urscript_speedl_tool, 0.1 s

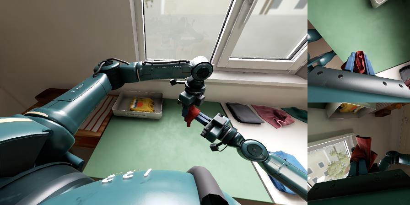R 172 329 299, -64 0 77, -77 2 -64, 4. L 150 347 318, 0 100 0, 75 0 66, 23. Base. Head 22 42. Camera 625, 0 67 74, 100 0 0

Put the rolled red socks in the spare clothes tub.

speedl(in_tool([-0.001, 0.000, 0.006, 0.00, 0.00, 0.00]), a=5) # right
rq_move(211) # right
speedl(in_tool([0.000, 0.000, 0.000, 0.00, 0.00, 0.00]), a=5) # left
rq_move(207) # left
set_base([0.000, 0.000, 0.00])
set_head([0.00, 0.00])
